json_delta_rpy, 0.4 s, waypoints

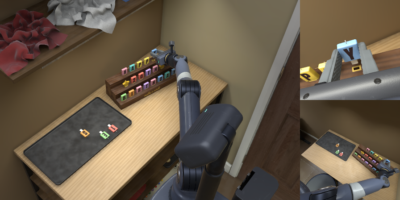R 707 -547 175, 92 -19 -34, -20 -98 0, 31. Base. Camera -223 644 1461, 42 -52 -74, -76 -65 4

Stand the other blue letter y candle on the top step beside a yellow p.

{"arm": {"position": {"x": -0.7, "y": 1.3, "z": -12.5}, "grip": 0.25}}
